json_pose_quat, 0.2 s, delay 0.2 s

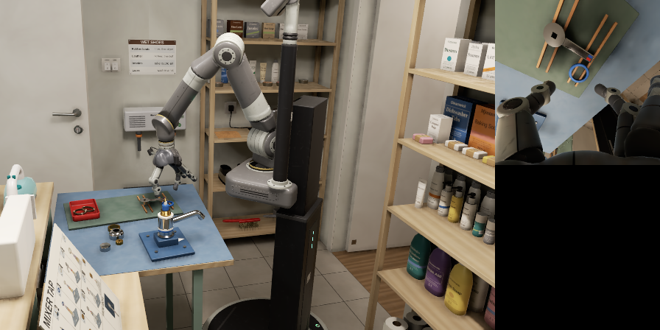R 426 138 94, -1 -2 -100, -26 -97 2, 73, tips 0 -53 176, 30 124 157, 0 43 178, -30 125 157. Base. Camera -562 1661 834, 37 -87 -33, -91 -40 5
{"arm": {"position": [0.426, 0.138, 0.094], "rotation": [0.010, 0.992, -0.129, -0.005], "gripper": 0.073, "thumb": [0.000, -0.053, 0.176], "index": [0.030, 0.124, 0.157], "middle": [0.000, 0.043, 0.178], "ring": [-0.030, 0.125, 0.157]}, "base": [0.000, 0.000, 0.000]}

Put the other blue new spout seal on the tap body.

{"arm": {"position": [0.430, 0.132, 0.087], "rotation": [0.010, 0.990, -0.138, -0.001], "gripper": 0.067, "thumb": [0.000, -0.048, 0.176], "index": [0.030, 0.125, 0.157], "middle": [0.000, 0.041, 0.178], "ring": [-0.030, 0.124, 0.157]}}
